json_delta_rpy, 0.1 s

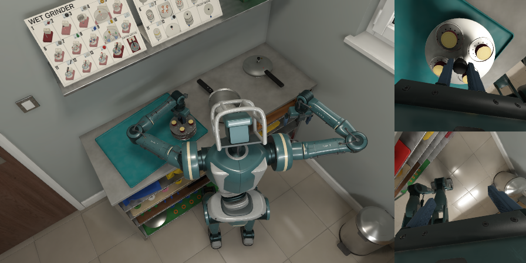R 275 -367 194, 0 0 -100, 0 -100 0, 110. L 430 262 111, 0 1 -100, -65 -76 0, 28. Base. Camera -614 140 1498, 57 2 -82, -7 -100 -7

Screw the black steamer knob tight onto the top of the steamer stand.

{"left": {"rotation": {"roll": -0.1, "pitch": -0.1, "yaw": -11.5}, "grip": 0.00}}
